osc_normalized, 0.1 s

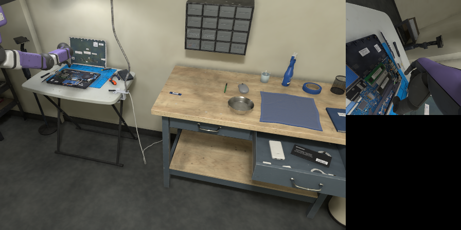R 711 194 161, 48 -7 -88, 8 100 -3, 39, tips 15 8 117, 15 87 117, 7 37 86, -9 31 78, -18 32 70. Base. Camera -833 -984 1042, 78 17 -61, 21 -98 0

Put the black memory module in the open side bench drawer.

[-0.001, 0.000, -0.054, 0.000, 0.000, 0.000, 0.15, 0.000, 0.000, 0.000, 0.000, 0.000, 0.000, 0.000, 0.000, 0.000, 0.000, 0.000, 0.000, 0.000, 0.000, 0.000, 0.000, 0.000, 0.000]
